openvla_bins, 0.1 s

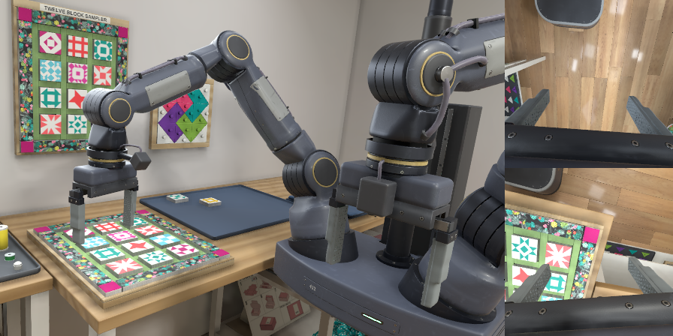R -277 112 744, -10 98 19, -45 13 -89, 110. L 145 120 457, -9 98 20, 70 20 -69, 110. Base. Camera 421, 9 -98 -19

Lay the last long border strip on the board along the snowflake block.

142 128 115 129 118 126 255 128 128 128 128 128 128 255 128 128 128
